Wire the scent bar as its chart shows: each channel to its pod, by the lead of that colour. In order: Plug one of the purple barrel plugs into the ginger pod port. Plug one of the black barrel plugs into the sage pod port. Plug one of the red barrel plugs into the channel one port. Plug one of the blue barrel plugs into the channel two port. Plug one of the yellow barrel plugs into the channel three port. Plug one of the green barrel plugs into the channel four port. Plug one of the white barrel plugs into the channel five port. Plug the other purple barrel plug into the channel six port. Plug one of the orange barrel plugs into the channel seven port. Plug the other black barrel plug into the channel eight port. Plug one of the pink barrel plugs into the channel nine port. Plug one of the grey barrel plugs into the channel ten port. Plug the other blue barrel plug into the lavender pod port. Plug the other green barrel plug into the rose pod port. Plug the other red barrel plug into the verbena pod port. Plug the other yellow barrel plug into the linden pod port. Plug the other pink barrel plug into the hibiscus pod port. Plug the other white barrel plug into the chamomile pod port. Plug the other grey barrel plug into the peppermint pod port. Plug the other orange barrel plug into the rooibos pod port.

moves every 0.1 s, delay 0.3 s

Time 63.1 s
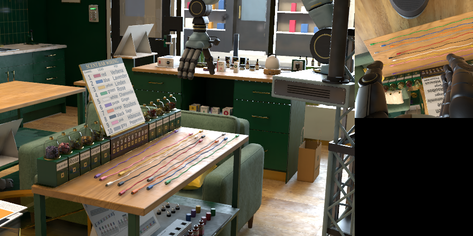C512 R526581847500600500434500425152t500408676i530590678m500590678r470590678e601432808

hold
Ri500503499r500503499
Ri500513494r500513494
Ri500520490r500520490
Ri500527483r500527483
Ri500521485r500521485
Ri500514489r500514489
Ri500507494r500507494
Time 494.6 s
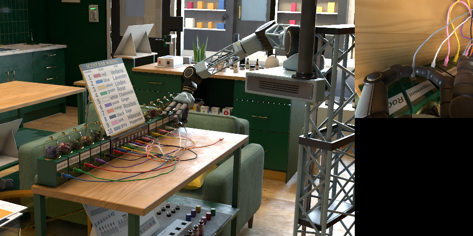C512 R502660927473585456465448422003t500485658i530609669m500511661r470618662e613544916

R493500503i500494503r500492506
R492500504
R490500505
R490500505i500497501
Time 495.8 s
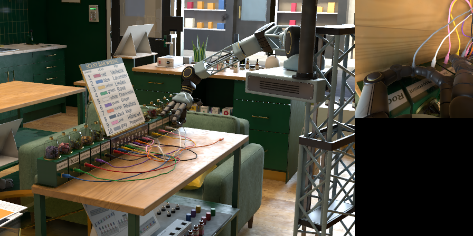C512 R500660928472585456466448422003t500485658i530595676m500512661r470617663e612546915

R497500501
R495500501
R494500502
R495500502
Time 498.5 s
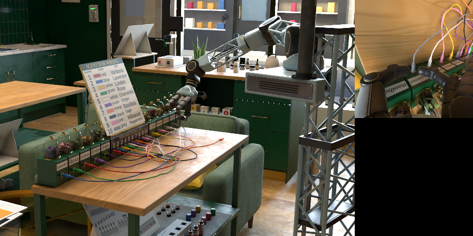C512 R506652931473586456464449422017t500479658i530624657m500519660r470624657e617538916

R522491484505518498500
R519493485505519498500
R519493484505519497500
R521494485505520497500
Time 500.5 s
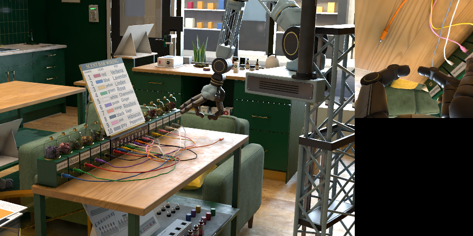C512 R538646905477596513403477495017t500479658i530624657m500519660r470624657e575466877

R516506483501520493500e458504467
R517509483500519493500e461508471
R518511482499518493500e465511476
R518513483499513494500e473512485
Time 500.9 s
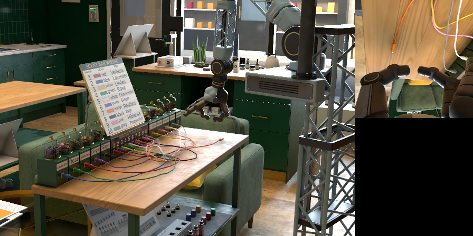C512 R546647899489598519404485522017t500479658i530624657m500519660r470624657e559466864

R516512486500507496500
R510509491500503498500
hold
hold
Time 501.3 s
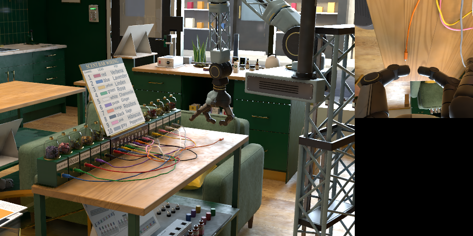C512 R553651893501598520410492542017t500479658i530624657m500519660r470625657e549470858

R501500500
hold
hold
R501509500t500501500m500498500
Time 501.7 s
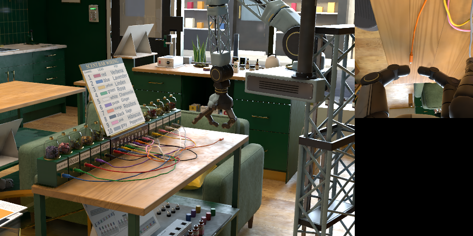C512 R555653891502598520410493544017t500479658i530624657m500519660r470625657e548471858

R501519501500501500500t500501499m500497499
R502527502500502500500t500506497i500496504m500491495r500496504
R501529502500502500500t500500499i500501500m500499500r500501500
R502527500t500504499i500497502m500494498r500497503
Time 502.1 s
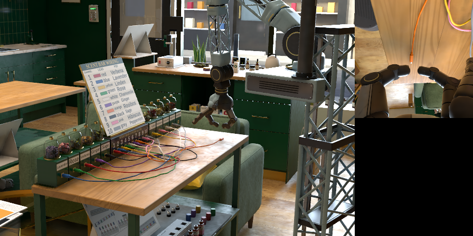C512 R555654892502598520410493544016t500479658i530624657m500519660r470625657e547471859

R501524500500501500500t500500501i500501499m500503502r500501499
R500518501t500500501i500503497m500503502
R500512500i500503497r500503497
R500506499i500505496r500503497
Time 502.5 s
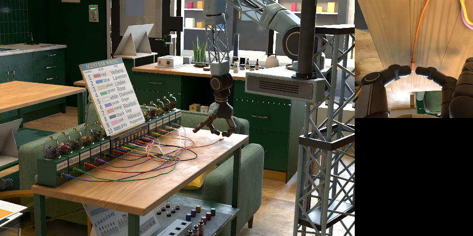C512 R556666892503598519411494546007t500482657i530621661m500512658r470622659e542484865

hold
Rt500498502r500504496
Rt500498503
Rt500497503
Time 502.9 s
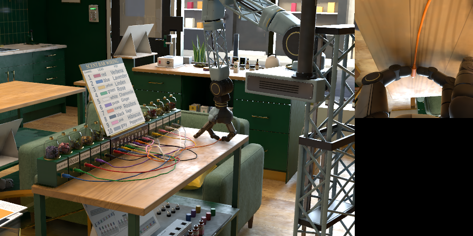C512 R556670892503598519412494546010t500483656i530621660m500516660r470622660e542487866

Rt500501503i500501499m500497501r500503497
R499504498t500503502m500496501
Rm500495501
Rt500501500m500496498r500503497
Rt500505497i500499501m500487492r500500499
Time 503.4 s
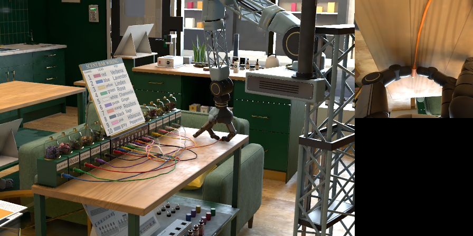C512 R556669892503598519412494546008t500484656i530623658m500515660r470622660e542487866

Rt500511493i500495504m500479486r500497503
Rt500513493i500492507m500477485r500494505
R498503499i500491507m500477486r500494505
R498501499r500493505
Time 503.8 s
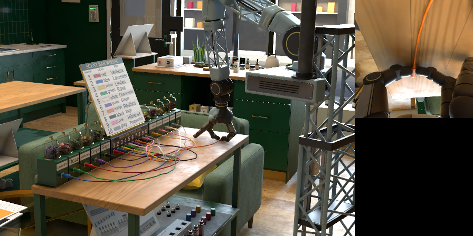C512 R556670892503598519412494546005t500485655i530622660m500513659r470619662e542487866

R498498499i500492506r500494504
R499494499t500513493i500492506r500496503
R500489499i500492506r500495503
R501486500
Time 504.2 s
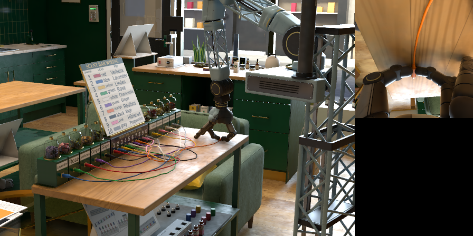C512 R556670892503598519412493546004t500485656i530617664m500512659r470612667e542487866

R500484500t500511494i500496502m500482489r500498501
R500483500t500507497i500496502m500487493r500495503
R500483500t500505498m500490495r500495503
R500487501i500495503r500496502
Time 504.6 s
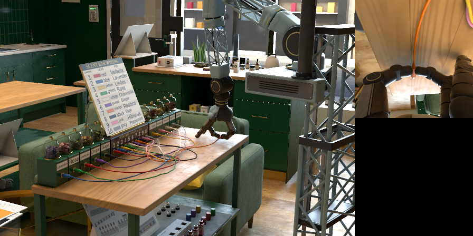C512 R556666892503598520412493546003t500485656i530609670m500512659r470606672e543483864

Ri500495503r500499500
Rt500507497m500489495
Rr500498501
hold
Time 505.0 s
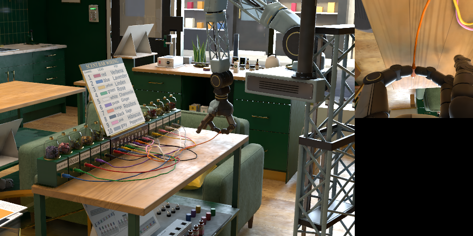C512 R555660892503598520412493546004t500485657i530604672m500512659r470601674e545477861

R500498500500499501500
R498490503501496501500
R495481506501492502500
R491477509501486504500
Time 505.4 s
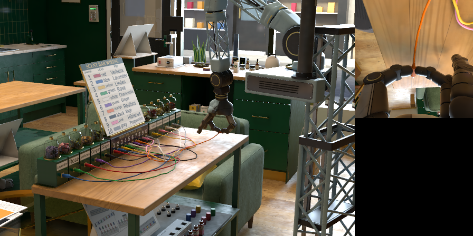C512 R556659892503598520412494546004t500485657i530601674m500512660r470599675e545477861

R490479512501483505500t500508495m500488493r500499500
R489483516500482506500t500510494m500485491
R487487518500481506500t500511493m500483489r500499500
R487490519499481506500t500513492m500480488r500498501
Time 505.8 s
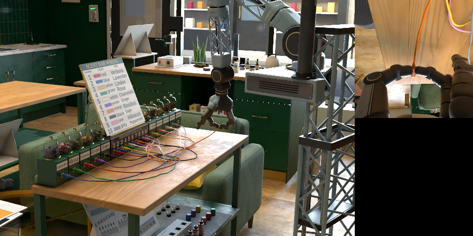C512 R553652894496598521406489533004t500485657i530601674m500512660r470598675e553469863

R486493520499481506500t500514491m500478486r500497501
R486495520499482506500t500515490m500476484
R487497520499482506500
R488499518498484506500t500516490m500475484
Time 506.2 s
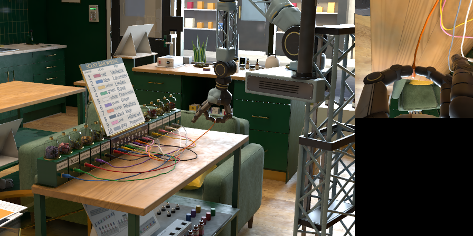C512 R547647901484597518402482508003t500485657i530601674m500512660r470596676e569466872

R489500518498485505500
R489501517498486505500
R489501516498486505500
R490501515498487505500
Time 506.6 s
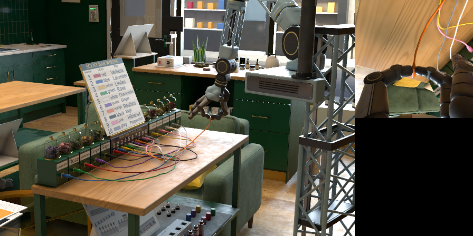C512 R542646908474596512404476485003t500486657i530601674m500512660r470594676e587468885

R490501516497486504500
R489502517497485504500
R488502519497485505500e563544530
R487502520496484505500e559551527
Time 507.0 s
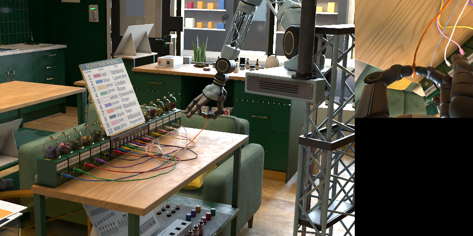C512 R537646914467594504410470468003t500486657i530601674m500512660r470594676e607477897

R485503520496482505500
R484505521495481505500
R484506521495481505500
R484508520495482505500
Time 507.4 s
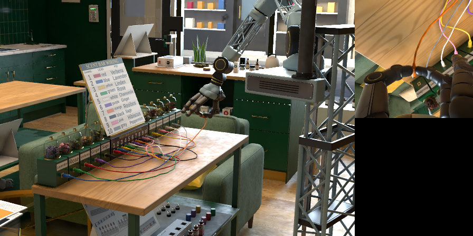C512 R532647922463593492421464450003t500486657i530601674m500512660r470594676e630496908

R483509519495482504500
R483511519495482503500
R483513519495482503500
R482516518496483503500
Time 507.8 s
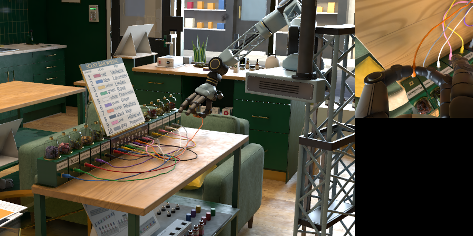C512 R526649930462589476439456434003t500486657i530601674m500512660r470594676e638520914

R481518518496485502500
R483518515497489501500
R487517512
R492510506
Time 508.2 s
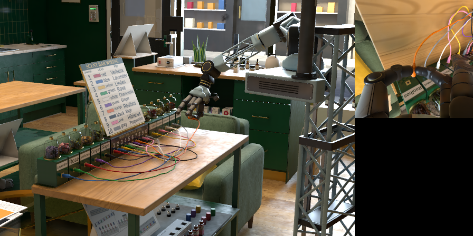C512 R519655937466586461459449424003t500486657i530601674m500512660r470594676e629540916

R497503502501500500500t500513491i500499500m500479487r500499500
Rt500510494i500498501m500484491r500496502
Rt500508495i500497501m500488494r500497501
Rr500499500
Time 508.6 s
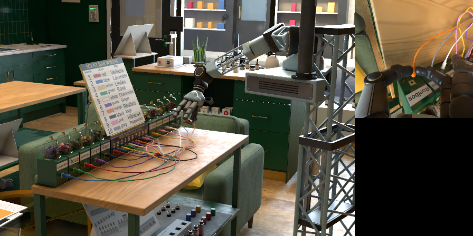C512 R514660941469585457465447423003t500486657i530600674m500512660r470594676e622547916

Rr500502499
Ri500498500
hold
Ri500515491r500512494
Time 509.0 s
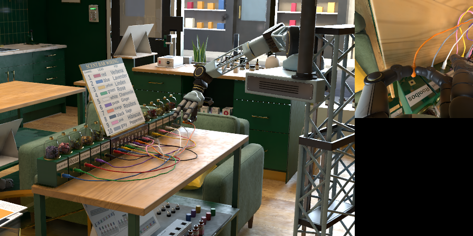C512 R514660941469585457465448422003t500486658i530597676m500512661r470591678e622546916

Ri500515492r500515492
Ri500515491r500515492
Ri500514490r500515491
Ri500513490r500514490
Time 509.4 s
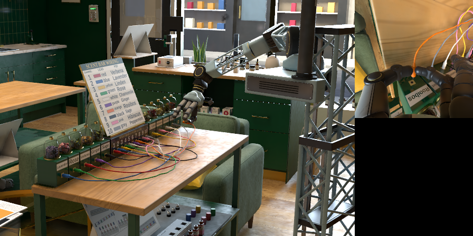C512 R514660941469585457465448422003t500486658i530606670m500512661r470602672e622546916

Rr500514489
Ri500506495r500511491
Ri500504497
hold
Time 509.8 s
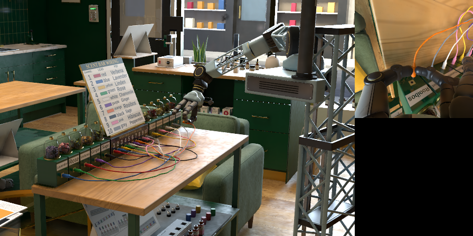C512 R514660941469585457465448422003t500486658i530621659m500512661r470620661e622546916

hold
R497500502499499499500
R494501504499498498500
R492501504499498498500
R494501504499498498500
